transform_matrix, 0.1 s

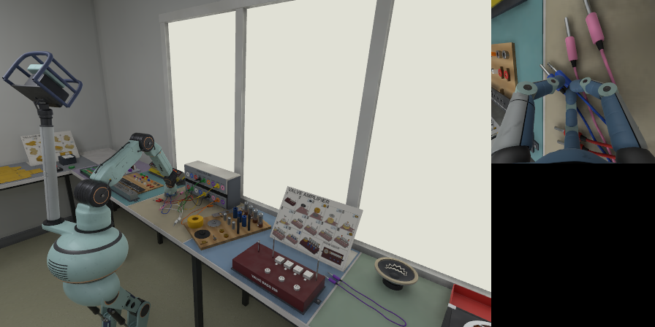R 631 51 12, 47 39 -79, -61 -50 -61, 10, tips 0 -23 147, 7 -1 140, -9 1 143. Base. Camera -872 -1080 857, 89 33 -31, 35 -94 2
matrix: 0.640 -0.611 0.466 0.631 -0.769 -0.504 0.394 0.051 -0.006 -0.610 -0.792 0.012; gripper: 0.010; thumb: 0.000 -0.023 0.147; index: 0.007 -0.001 0.140; middle: -0.009 0.001 0.143
base: 0.000 0.000 0.000

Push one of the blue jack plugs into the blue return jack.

matrix: 0.640 -0.611 0.466 0.631 -0.768 -0.504 0.394 0.051 -0.006 -0.610 -0.793 0.014; gripper: 0.006; thumb: 0.000 -0.022 0.147; index: -0.006 -0.001 0.134; middle: 0.005 -0.001 0.136
